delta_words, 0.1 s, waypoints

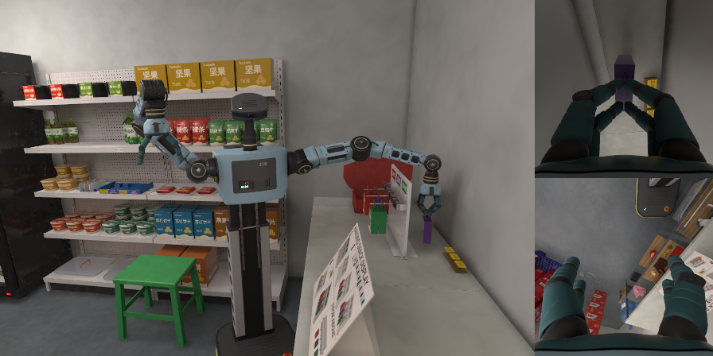R -366 187 1047, 0 100 0, 96 0 28, 112, tips 19 -66 131, 19 66 131, -19 66 131, -19 -66 131. L 697 521 1328, 0 100 0, 95 0 -31, 0, tips 19 6 131, 19 -6 131, -19 -6 131, -19 6 130. Base. Camera 701, -1 25 97, 100 4 0

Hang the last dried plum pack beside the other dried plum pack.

R left 1 tipaway 0i500500500m500500500 L left 3 up 100 near 2 tipaway 0t500485492i500524486m500521487r500478487 B500500500
